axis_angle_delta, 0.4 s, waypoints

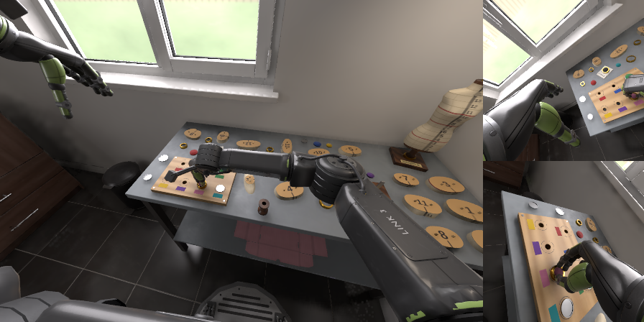R 459 213 47, 0 1 -100, 76 65 0, 13, tips 15 32 124, 23 60 126, 6 60 125, -11 40 66, -21 39 59. L 424 419 360, 0 0 -100, -100 0 0, 96, tips 15 12 123, 21 -106 124, 4 -106 125, -13 -107 122, -28 -104 102. Base. Head 7 45. Camera 103 14 529, 70 9 -70, 13 -99 0

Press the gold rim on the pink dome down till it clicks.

right position: 0.0 0.0 -0.8; gripper: 1.3; thumb: 0.0 0.0 0.0; index: 0.0 0.1 0.0; middle: 0.0 0.1 0.0; ring: 0.1 0.0 0.0; little: 0.0 0.0 0.1
left position: 0.0 0.0 0.0
base: 0.0 0.0 0.0
